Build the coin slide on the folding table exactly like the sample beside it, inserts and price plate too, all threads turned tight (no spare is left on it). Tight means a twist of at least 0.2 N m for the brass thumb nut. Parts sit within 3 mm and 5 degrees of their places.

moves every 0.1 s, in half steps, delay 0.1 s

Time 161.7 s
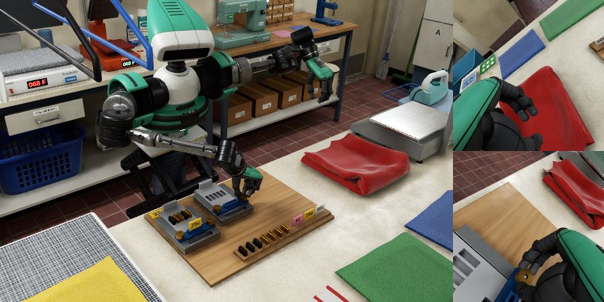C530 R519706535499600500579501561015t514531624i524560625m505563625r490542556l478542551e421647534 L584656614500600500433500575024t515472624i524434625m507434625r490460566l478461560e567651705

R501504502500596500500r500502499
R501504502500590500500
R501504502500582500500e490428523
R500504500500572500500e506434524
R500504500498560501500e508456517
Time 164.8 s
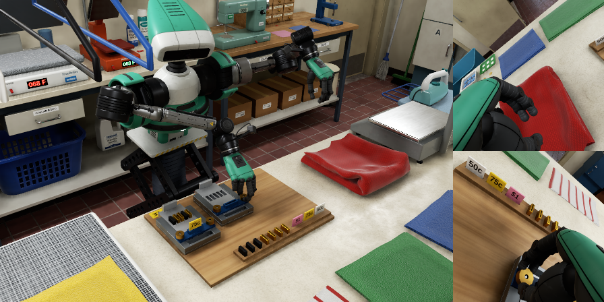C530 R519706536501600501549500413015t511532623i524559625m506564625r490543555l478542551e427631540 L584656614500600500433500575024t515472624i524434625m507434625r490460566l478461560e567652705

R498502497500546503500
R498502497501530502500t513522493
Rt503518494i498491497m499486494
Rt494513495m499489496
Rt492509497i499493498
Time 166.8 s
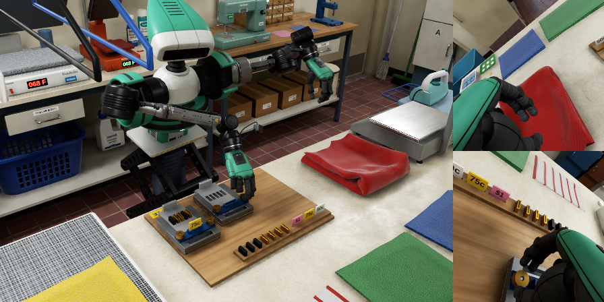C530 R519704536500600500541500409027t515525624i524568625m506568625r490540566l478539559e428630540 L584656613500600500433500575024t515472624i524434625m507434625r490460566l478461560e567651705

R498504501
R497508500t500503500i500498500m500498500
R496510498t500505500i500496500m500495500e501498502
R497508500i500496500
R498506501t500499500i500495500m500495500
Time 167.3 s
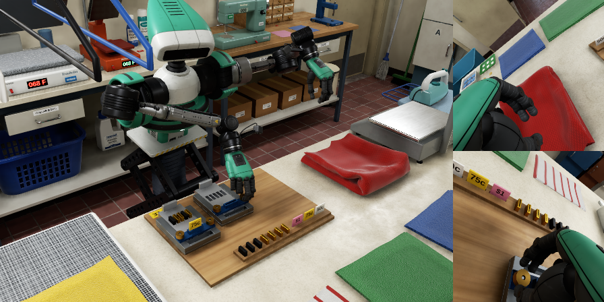C530 R519705535500600500541500409023t515528624i524566625m506565625r490540566l478539559e428630540 L584656614500600500433500575024t515472624i524434625m507434625r490460566l478461560e567652705

R501504502t500499500i500495500m500495500
Rt500502500i499500500m500499500
Rt501512497i499496498m500496498r500500499l500501499
R500502503t502522493i498491496m499492495r500500497l501500497
Rt503527490i498487495m499488494l501501497
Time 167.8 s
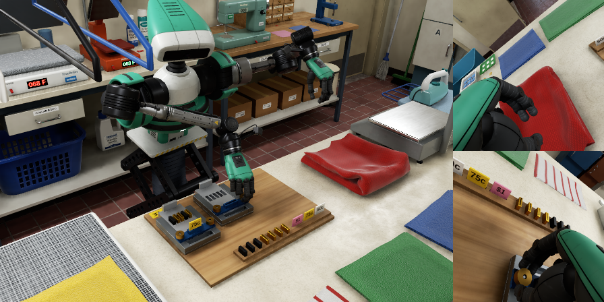C530 R519706536500600500541500409017t515529624i523562625m506562625r490540565l478539559e428630540 L584656613500600500433500575024t515472624i524434625m507434625r490460566l478461560e567652705

R500500500r500500497
Rm500488495r500500497l501501498
R500500500501504502500l500500498
R500500500501510502500r500500497l500500498
R500500500500518500500
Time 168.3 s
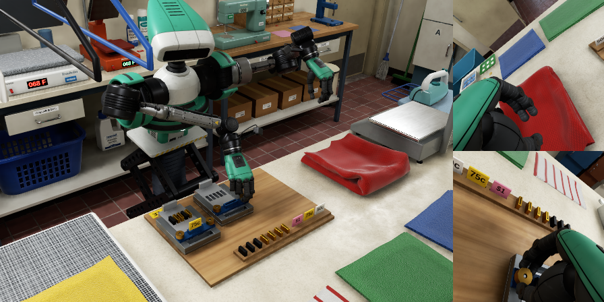C530 R519706536500600500539501408016t513531624i523562625m506561625r490540560l479540554e429630540 L584656614500600500433500575024t515472624i524434625m507434625r490460566l478461560e567652705

R500500500500524500500r500501497l500501498
R501500502500528500500
R500500500500528500500
R500500500500528500500t508525491m499487494r500501498l500501498
R500498500500528500500e527496509
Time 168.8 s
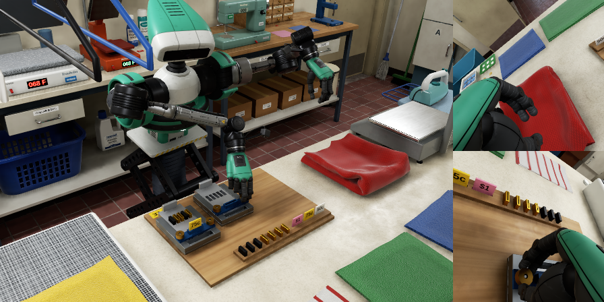C530 R519706536500600500517500401016t510531624i523561624m507562625r490541557l478541552e435631541 L585656614500600500433500575024t515472624i524434625m507434625r490460566l478461560e567652705

R498498501500528500500
R497500500500526500500t510525491i498490497m499485494r499501499
R497500500500518500500
hold
Rm498484493r500501500
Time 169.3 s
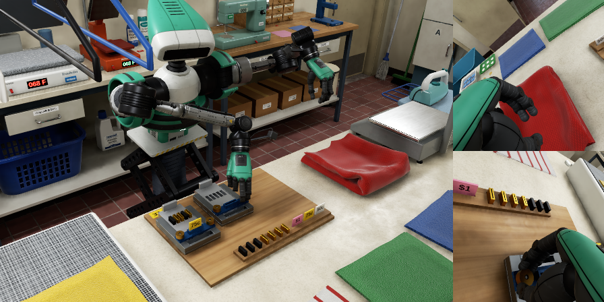C530 R520706536501600500500500400015t513531624i523559624m508563625r490543556l478542551e439630543 L585656614500600500433500575024t515472624i524434625m507434625r490460566l478461560e567651706

hold
hold
R496500501501510502500
R496500501501518502500
R496500501500524500500
R496500501500524500500
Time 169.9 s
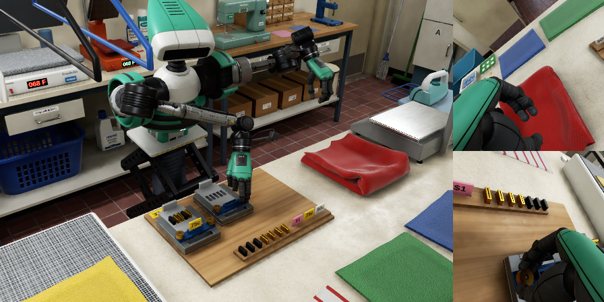C530 R520706536500600501492501400015t513531624i523559624m507563625r490543556l478542551e441631543 L585656613500600500433500575024t515472624i524434625m507434625r490460566l478461560e567651706

R496500501500524500500t509525490i499492497m498483492
R496500501500526500500e523500510
R497498500500526500500
R497498500501524502500
hold
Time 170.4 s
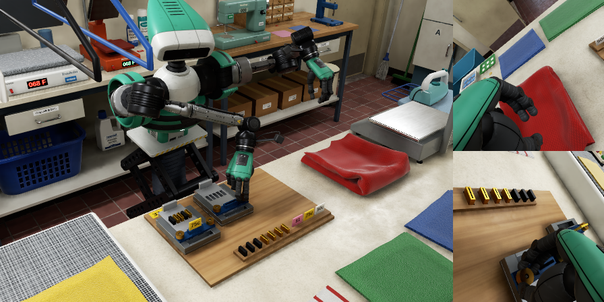C530 R520706536501600500472501404013t512532623i525559624m505563625r490543556l478542551e446631545 L585656614500600500433500575024t515472624i524434625m507434625r490460566l478461560e567651705

R497498500500506500500t512524491i497492497
hold
hold
R497498500500496500500t510519494i498494498m501488495
R497498500500492500500t503506498i499498499m500496498
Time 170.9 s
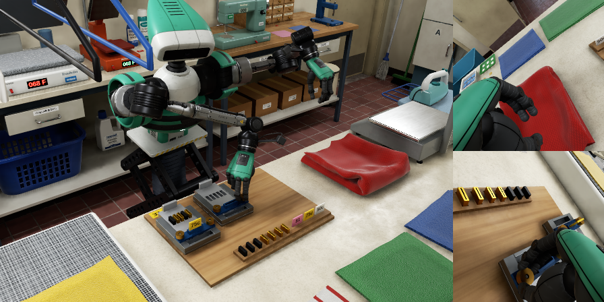C530 R520706536500600500468500405014t512532623i525559624m505563625r490543556l478542551e446632545 L585656613500600500433500575024t515472624i524434625m507434625r490460566l478461560e567651705

R497498500500494500500t500499500i500501500m499500500
R497496500t500499500i500501500m499501500
R497492500t500499500i500502500m500502500
R497490500t500499500i500502500m500503500
R498484501t500497500i500503500m500504500
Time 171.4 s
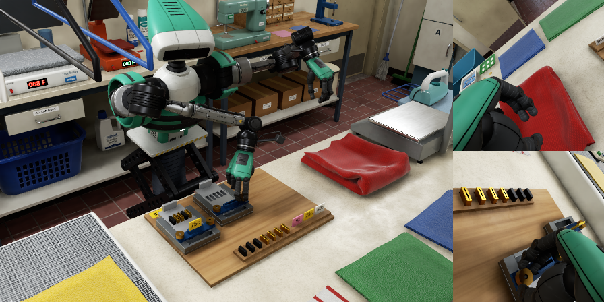C530 R519706536500600500472500404019t511529624i525562625m504565625r490543556l478542551e445631545 L585656613500600500433500575024t515472624i524434625m507434625r490460566l478461560e567651705

R500480500t500497500i500503500m500502500
R500484500t501497500r500499502l500499501
R500492500t502499500i499502500m501500500r500500504l501497503
Rt503500500i499502500r500499504l501498505
Rm501500500r500497504
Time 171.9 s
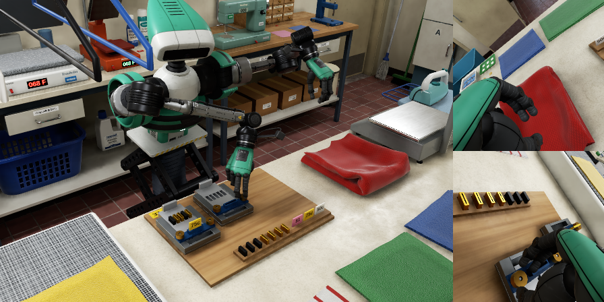C530 R519702536500600500472500404026t512526624i525566625m505567625r490543559l478540553e445630545 L584656614500600500433500575024t515472624i524434625m507434625r490460566l478461560e567651705

Rt502500501i500502501m501500500r500500502l500499502
Rt501496501i499507502m500497498r500500501l500500502
Rt500484503i497518503m499484486r500501501
Rt500472501i494529500m499479470r500500502l501500502
Rt501470498i495528497m501482460r500499503
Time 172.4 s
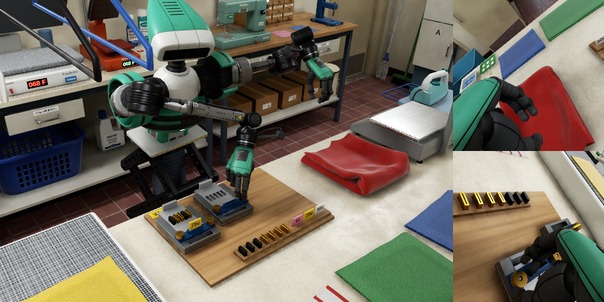C530 R519702536500600500472500404038t514515626i522581628m505556615r490542562l478539557e445630545 L584656614500600500433500575024t515472624i524434625m507434625r490460566l478461560e567651705

Rt501478496i494519496m501493467r500499503l500500502
Rm501498484
Rm500499494
Rm500500497
R498496501t500508502i500498501
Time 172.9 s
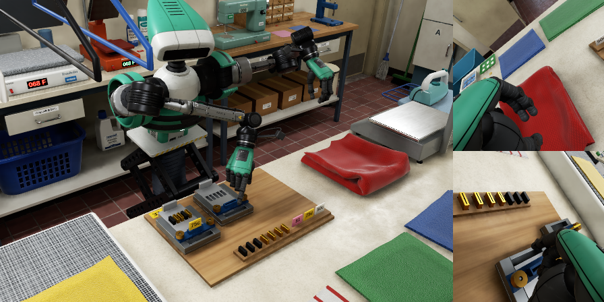C530 R519702536500600500472500404071t515488623i515606624m506543576r490541566l478539559e445630545 L584656614500600500433500575024t515472624i524434625m507434625r490460566l478461560e567651705

R492484506500496500500t500513502i500492502
R481472512503488500500t500515501i500489502
R457478526506464501500t500511500i500489500e433478486
R431494541508438501500t500509500e393482477
R412504553511422501500t500511500i500497498e369496475
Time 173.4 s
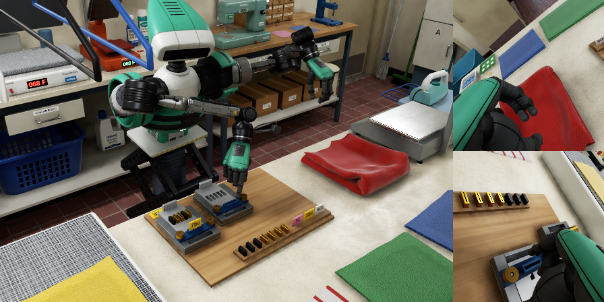C530 R514699539500600502489502401047t515505625i515590627m506544575r490541566l478539559e432626543 L585656614500600500433500575024t515472624i524434625m507434625r490460566l478461560e567652705

R409506558511418501500t500512500i500494499e357512479
R415506556511424501500t500510500i500489500e365524489
R424506552510432503500t500509500i500488500
R444504539507448502500t500508500i500488500
R462504527506466501500t500508500i500488500
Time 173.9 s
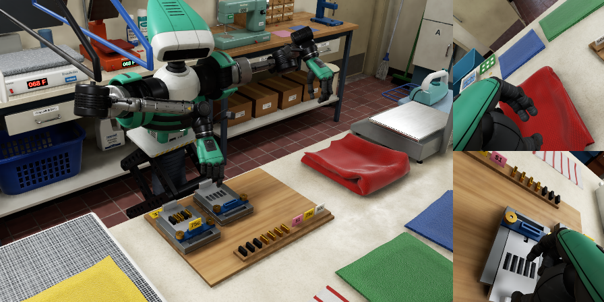C530 R492700553494599509551510415025t515521625i515578625m506544575r490541566l478539559e401632540 L584656614500600500433500575024t515472624i524434625m507434625r490460566l478461560e567652705

R481500512504482502500t500503500i500493500
Rt500503500i500495500
R500500500t500504499i500497499
Rt501510498i501491498m500500498r500500499l501500499
Rt500502500i500498500m500500499r500499500l501500500
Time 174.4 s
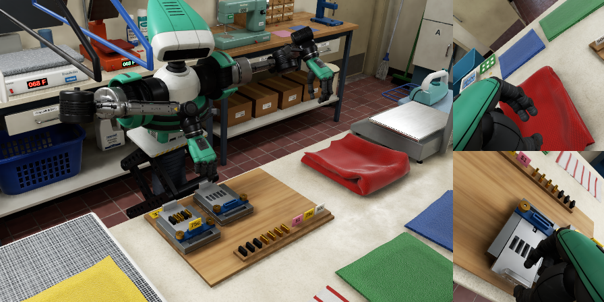C530 R488700555492599510561512421012t515528624i516567625m506543574r490541566l478539559e397634540 L585656614500600500433500575024t515472624i524434625m507434625r490460566l478461560e567652705

R500508500t500504499i500496500m500500499r500500499l500500499
R503516500t499495501i499503501m500500501r500500501l500500501
R503522500
R503522500
R500522500
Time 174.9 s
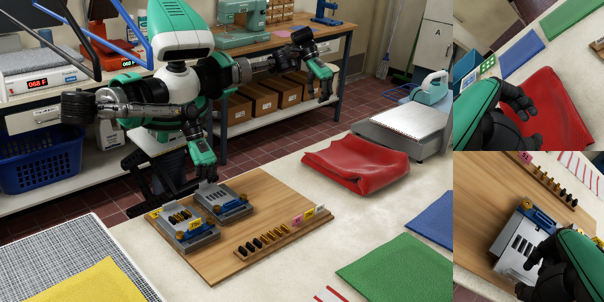C530 R489703555492599510560513421010t515529624i516565625m506543574r490540566l479539559e398635540 L584656614500600500433500575024t515472624i524434625m507434625r490460566l478461560e567652705

R498518501
R498510501
hold
R500500500
Rt500507500i500495500
hold
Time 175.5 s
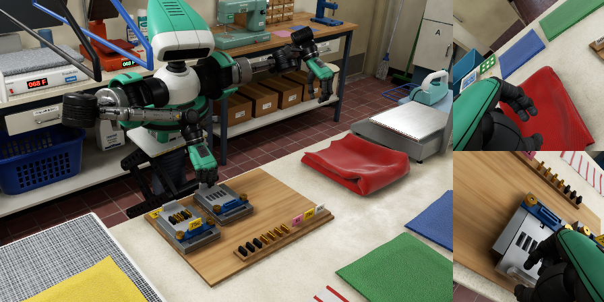C530 R489707555492599510560513421012t515528625i515566625m506543574r490540566l479539560e398636539 L584656614500600500433500575024t515472624i524434625m507434625r490460566l478461560e567652705

Rt500507500i500495500
Rt500506500i500495500
Rt500506500i500495500
Rt500500499i501494500
Rt500504499i500498500
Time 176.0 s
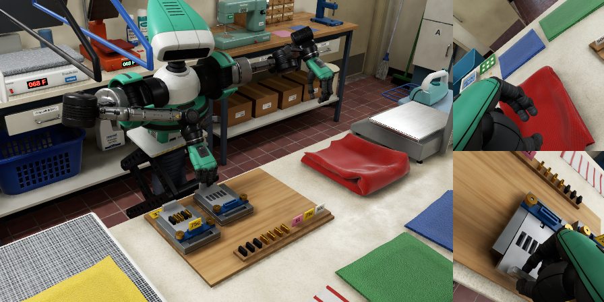C530 R489707555492599510560513421000t515536625i516558626m506543574r490540566l479539560e398636539 L584656614500600500433500575024t515472624i524434625m507434625r490460566l478461560e567652705

Rt501511497i501492497m500500499r500500499l500500499
Rt502519494i503485494m500500497r500500497l501500497
Rt503524491i504481492
Ri503481492m500500497r500500497l501501497
R500498503t502522491i502480491m500500497r500500497l501500497
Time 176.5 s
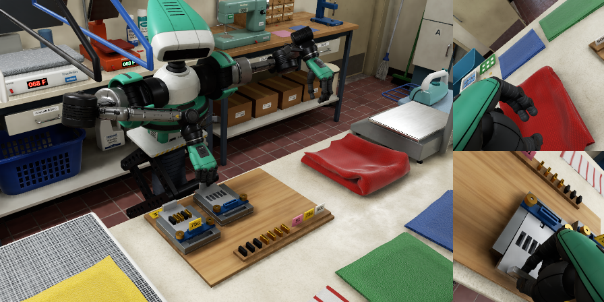C530 R488707555492599510560513421000t516537625i519557626m506543571r490540563l479539557e398636539 L584656614500600500433500575024t515472624i524434625m507434625r490460566l478461560e567652705

R498500504t501522491m500500497r500500497l500500498
R496500505m500500497r500500497l500500498
R496498505
Rt501521492m500500497r500501497l500501498
R500500503500500500500
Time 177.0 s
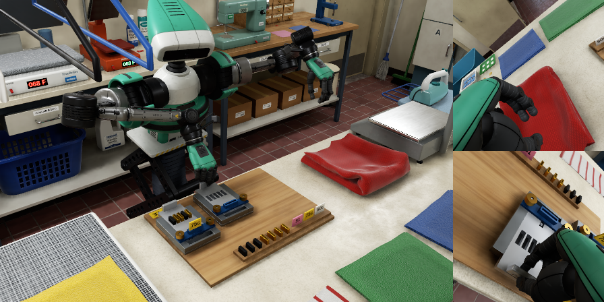C530 R488707556493599510560512421000t517538625i519558626m506544567r490540559l479540553e398636539 L584656613500600500433500575024t515472624i524434625m507434625r490460566l478461560e567652705

Rm500500497l500501498
Rm500501498r499501498
R498500501
R498500504
R496498505
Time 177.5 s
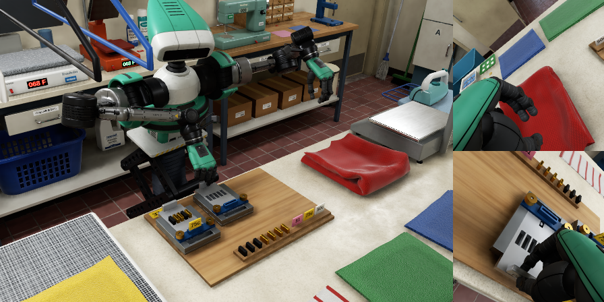C530 R488707556493599510560512421000t517539625i519558626m506545563r490542556l478541551e398637539 L585656613500600500433500575024t515472624i524434625m507434625r490460566l478461560e567652705

Re500492503
R496500505
hold
hold
Rt502520492m500501499r500501500l500501500
hold
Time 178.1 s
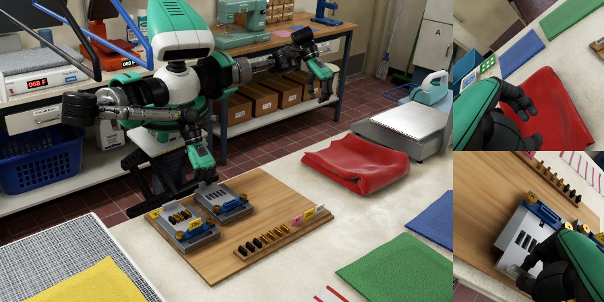C530 R488707556493599510560512421000t517538625i519559626m506545563r490542556l478541551e398636539 L584656613500600500433500575024t515472624i524434625m507434625r490460566l478461560e567651705

Rt501510497i500488496
R500500500t499500500i500499500m500499501r500499500l500499500
Rt500499500i500501500
Rt500499500i500502500
Rt500499499
Rt500498500i500502500
Rt499491500i499508499m500499504r500500503l501500502
Ri498507499m500500506r500499503l501499503
Ri497503499m500500506r500499507l501499506
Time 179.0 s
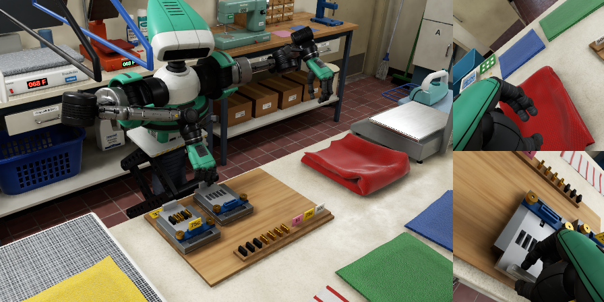C530 R488707556492599510560512421010t516530625i518567626m506544567r490541559l478540553e398636539 L584656614500600500433500575024t515472624i524434625m507434625r490460566l478461560e567651705

Rt499497500m500500506
Ri498499500r500500504l500499504
Rr500500502l500500502
R502488499m500500502r500500502
R502468496l501500501
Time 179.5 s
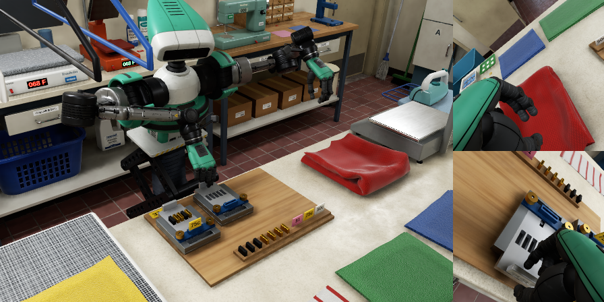C530 R488706556492599510560513421013t515527625i515567625m506543573r490540565l478539559e398636539 L584656614500600500433500575024t515472624i524434625m507434625r490460566l478461560e567651705

R511460479t500495500i500505500
R527466454499500498500t500493500i500506500
R542482430498500497500
R550492415496500498500e526494495
R553498408496500498500e534494494
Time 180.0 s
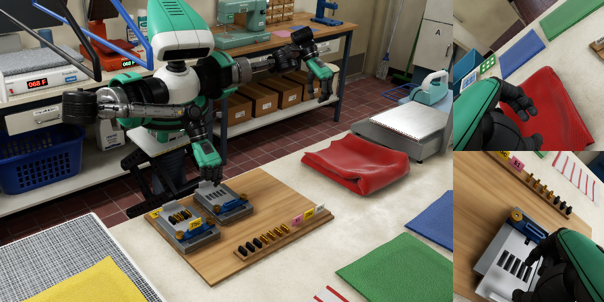C530 R494700546494599509560511421022t515521625i515573625m506544574r490540566l479539559e399635539 L584656614500600500433500575024t515472624i524434625m507434625r490460566l478461560e567651705

R554498407495500496500e535498493
R554500407495500496500e538506491
R553500405495500496500e539504492
R553500405496500495500e545506493
R553500405494500495500e546506494
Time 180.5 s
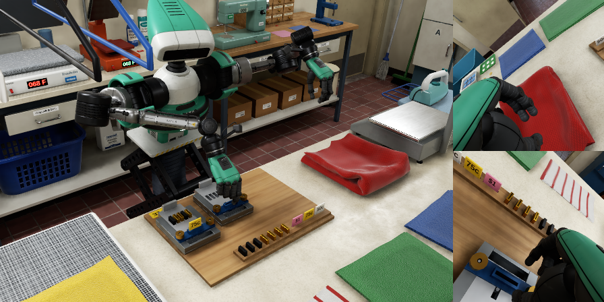C530 R508700522495600506561507421023t515520625i515573625m506544574r490540566l479539559e409635538 L584656614500600500433500575024t515472624i524434625m507434625r490460566l478461560e567652705

R554500407e553506497
R554500407495498496500
R554500407495498496500
R552498411494500495500
R543504426
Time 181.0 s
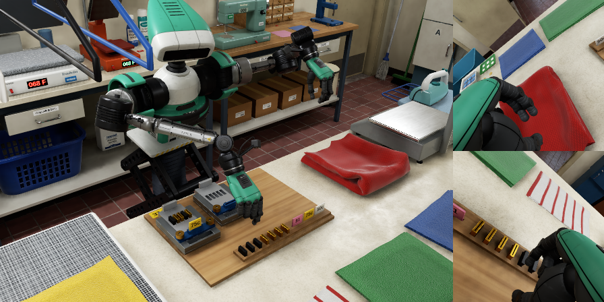C530 R524700496498600502562503421023t515520625i515573625m506544574r490540566l479539559e426639537 L585656613500600500433500575024t515472624i524434625m507434625r490460566l478461560e567652705

R529514449
R516518472498500497500
hold
R500502497
hold
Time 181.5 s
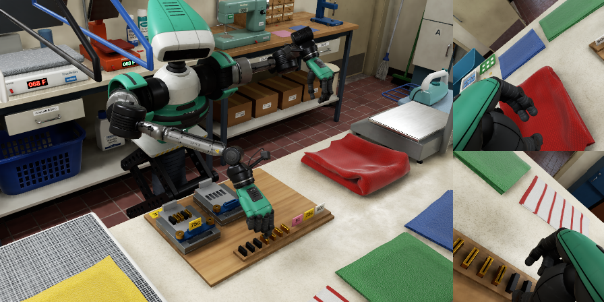C530 R528702489500600501562501421023t515520625i515573625m506544574r490540566l479539559e432643537 L584656613500600500433500575024t515472624i524434625m507434625r490460566l478461560e567652705

hold
R500510500e500494503
R499522498
R500532500
R500534500t500502500i500499500
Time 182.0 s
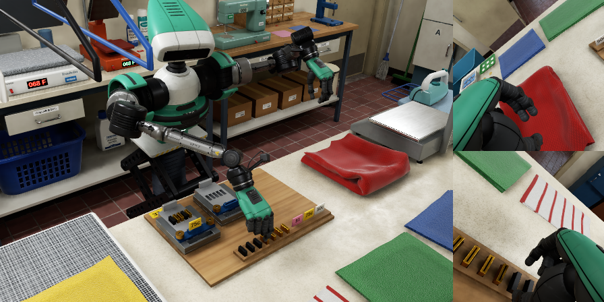C530 R528706489500600500562500421023t515520625i515573625m506544574r490540566l479539559e433643537 L585656614500600500433500575024t515472624i524434625m507434625r490460566l478461560e567652705

R500530500
R499522498
R498512501
hold
R500500500
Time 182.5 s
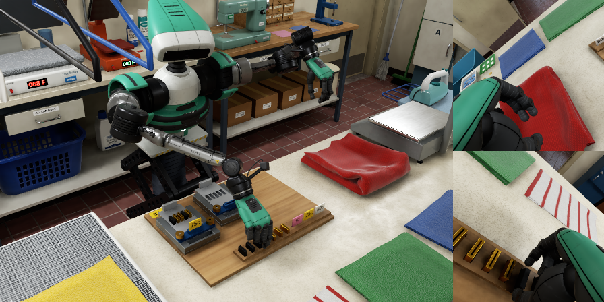C530 R528711489500600500562500421021t515522625i515572625m506544574r490540566l479539559e433645536 L584656614500600500433500575024t515472624i524434625m507434625r490460566l478461560e567652705

Rt500504500i500497500
Rt500507500i500495500
Ri500495500
Rt500501500i500495500
Rt500504499i500497499
Rt500510497i500492498m500500498r500500499l500500499
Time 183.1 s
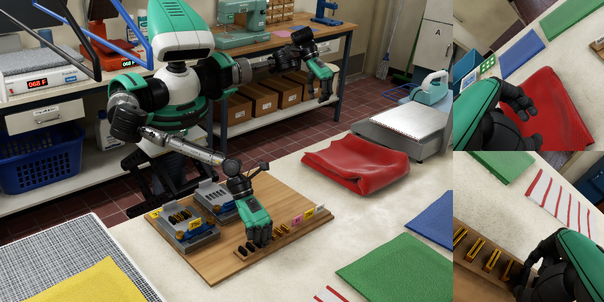C530 R528711489500600500562500421015t515526625i515568626m506544574r490540566l479539559e433645536 L584656614500600500433500575024t515472624i524434625m507434625r490460566l478461560e567652705

Rt501515496i501488497m500500497r500500497l500500497
Rt501516495i502486496m500500497l501500497
Rm500500497r500500497
Rt501515496m500500497r500500497l501501498
Rm500500497l500500498
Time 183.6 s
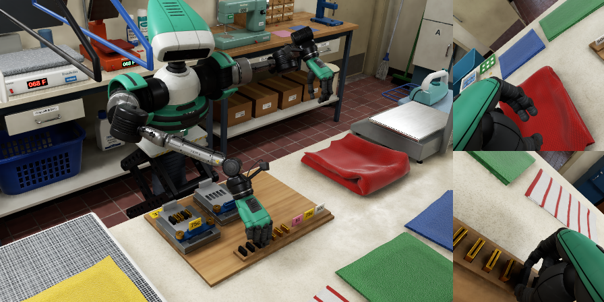C530 R528711489500600500562500421012t515528624i515567625m506544570r490540562l479539556e433645536 L584656614500600500433500575024t515472624i524434625m507434625r490460566l478461560e567652705

Rm500500497r500500497l500500498
Rm500500497l500500498
R500496500m500500497r500501497l500501498
R500478500
R498458501m500500497l500501498
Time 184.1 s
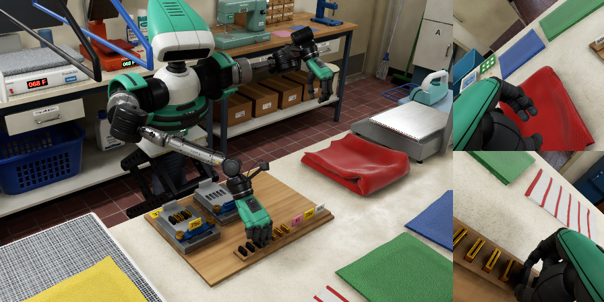C530 R528711489500600500562500421012t515528624i515567625m506544565r490540558l479540553e433645536 L584656614500600500433500575024t515472624i524434625m507434625r490460566l478461560e567652705

R495438506m500501498r500501499
R489432516
R475444537e461462502 Le501500502
R460464559r499501499l500501500e444460503
R445484576
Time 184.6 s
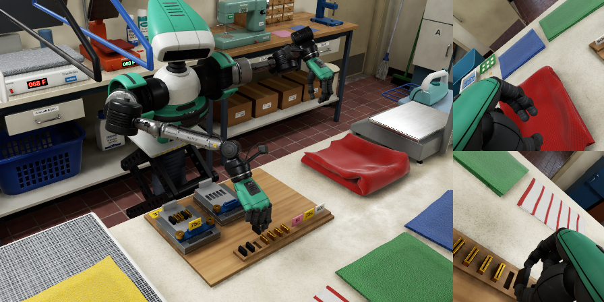C530 R525697494500600500562500421013t515528624i515567625m506545563r490542557l478541551e425637537 L585656613500600500433500575024t515472624i524434625m507434625r490460566l478461560e567652705

R438494586
R436502590500502500500
R437502592e429492507
R437502592e435492510
R438500594
